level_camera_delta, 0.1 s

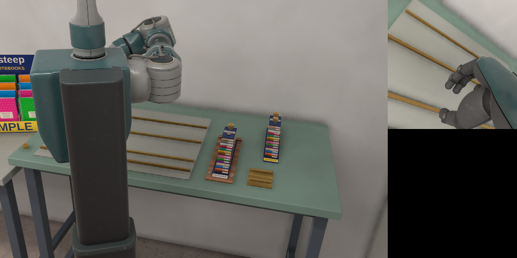R -346 662 1253, 1 100 0, 37 -1 93, 32, tips 15 24 125, 24 70 126, 6 70 125, -10 40 66, -22 39 60. Base. Camera 768, 2 48 88, 100 -4 0

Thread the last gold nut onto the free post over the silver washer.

R447500494500488500500t500500500i500500500r500500500l501500500 B500500500
